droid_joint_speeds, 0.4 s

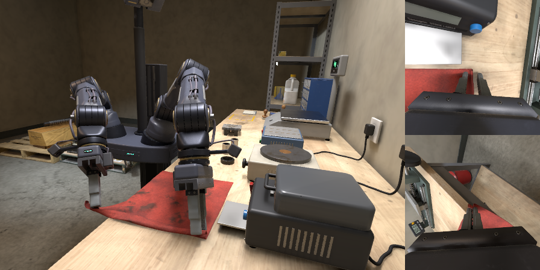R joints -38 87 6 25 -26 43 -77, 656 301 19, 49 41 -77, -65 -41 -64, 2. L joints 30 50 9 48 -32 47 -107, 660 555 22, 40 23 -89, 91 -5 40, 22. Torso joints 496. Camera 1036 672 321, -92 -28 -27, -30 95 3

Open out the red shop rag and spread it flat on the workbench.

[0.00, 0.00, 0.00, 0.00, 0.00, 0.00, 0.00, 0.99, -0.05, 0.22, 0.03, -0.40, 0.01, 0.11, -0.07, 0.80, 0.000]
